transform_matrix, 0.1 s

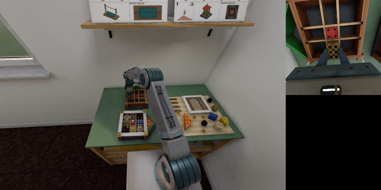R 676 210 92, 1 0 -100, -100 2 -1, 32. Base. Camera 4 144 772, 69 -5 -72, -7 -100 0
matrix: -0.019 -1.000 0.012 0.676 -1.000 0.019 0.004 0.210 -0.004 -0.012 -1.000 0.092; gripper: 0.032
base: 0.000 0.000 0.000

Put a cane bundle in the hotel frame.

matrix: -0.019 -1.000 0.013 0.676 -1.000 0.019 0.004 0.209 -0.004 -0.013 -1.000 0.076; gripper: 0.022
